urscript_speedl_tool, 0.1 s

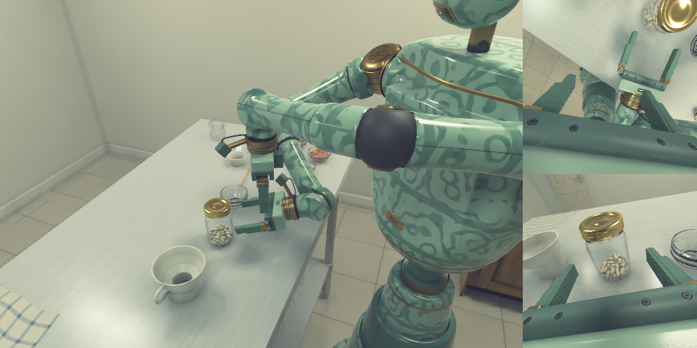R -76 641 787, -96 25 10, 10 0 99, 102. L -13 498 692, 0 100 0, 0 0 100, 97. Camera 729, -2 54 84, 100 4 0

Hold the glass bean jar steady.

speedl(in_tool([0.000, -0.003, 0.042, -0.01, 0.08, 0.00]), a=5) # right
rq_move(18) # right
speedl(in_tool([0.000, 0.000, 0.000, 0.00, 0.00, 0.00]), a=5) # left
rq_move(30) # left
